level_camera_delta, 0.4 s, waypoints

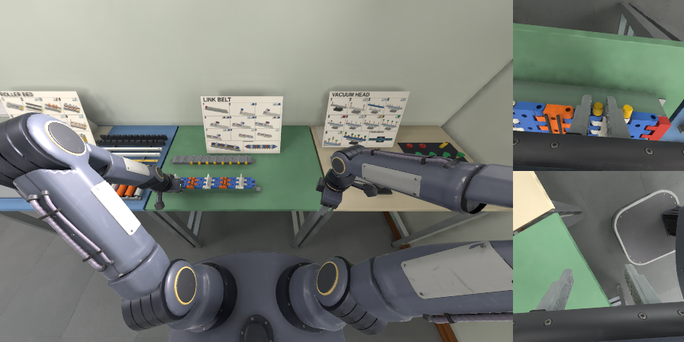R 233 549 275, 0 100 0, -37 0 -93, 67. L -356 679 400, 0 95 33, -100 0 -1, 18. Base. Head 0 53. Camera 740, 0 80 60, 100 0 0

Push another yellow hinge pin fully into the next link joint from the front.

R500500500 L501495498501500500508 B500500500 E501499
